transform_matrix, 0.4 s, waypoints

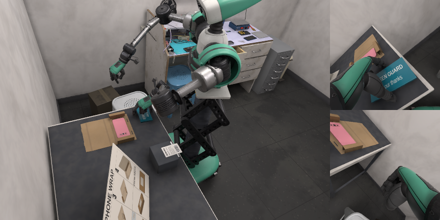R 527 -112 92, 0 0 -100, 78 62 0, 0, tips 21 44 80, 17 47 124, 6 43 75, -10 41 66, -22 38 59. L 355 76 14, 1 -1 -100, -96 -30 0, 92, tips 15 6 125, 24 -99 125, 6 -102 125, -10 -40 66, -21 -39 60. Base. Camera 336 1066 995, -8 -72 -69, -100 3 9
right matrix: -0.624 0.781 0.003 0.527 0.781 0.624 -0.004 -0.112 -0.005 0.000 -1.000 0.092; gripper: 0.000; thumb: 0.021 0.044 0.080; index: 0.017 0.047 0.124; middle: 0.006 0.043 0.075; ring: -0.010 0.041 0.066; little: -0.022 0.038 0.059
left matrix: 0.296 -0.955 0.007 0.355 -0.955 -0.296 -0.014 0.076 0.016 -0.003 -1.000 0.014; gripper: 0.092; thumb: 0.015 0.006 0.125; index: 0.024 -0.099 0.125; middle: 0.006 -0.102 0.125; ring: -0.010 -0.040 0.066; little: -0.021 -0.039 0.060
base: 0.000 0.000 0.000

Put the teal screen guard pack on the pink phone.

right matrix: -0.632 0.775 0.003 0.528 0.775 0.632 -0.001 -0.112 -0.003 0.002 -1.000 0.092; index: 0.017 0.048 0.124; middle: 0.006 0.043 0.074; little: -0.021 0.039 0.059
left matrix: 0.293 -0.956 -0.007 0.355 -0.956 -0.292 -0.021 0.077 0.018 0.013 -1.000 0.009; gripper: 0.061; thumb: 0.015 -0.007 0.125; index: 0.024 -0.087 0.125; middle: 0.006 -0.086 0.125; little: -0.021 -0.039 0.059
